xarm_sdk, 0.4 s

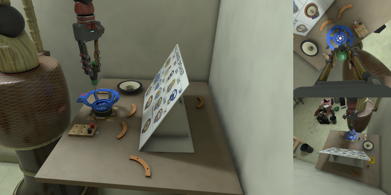R 377 28 213, 0 0 -100, -41 -91 0, 31. Camera 828 -681 539, -26 83 -49, 95 30 -1
arm.set_servo_cartesian([377.0, 27.9, 212.8, -179.8, 0.2, -24.4])
arm.set_gripper_position(198)

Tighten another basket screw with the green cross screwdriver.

arm.set_servo_cartesian([376.9, 28.4, 208.5, -179.9, 0.3, -15.9])
arm.set_gripper_position(140)
